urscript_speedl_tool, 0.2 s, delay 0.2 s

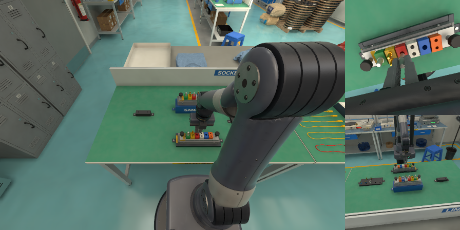R 138 594 367, 0 100 0, 100 0 0, 10. Base. Head 0 52. Camera 713, 0 78 62, 100 0 0

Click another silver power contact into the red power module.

speedl(in_tool([0.001, 0.002, 0.002, 0.00, 0.00, 0.00]), a=5)
rq_move(254)
set_base([0.000, 0.000, 0.00])
set_head([0.00, 0.00])
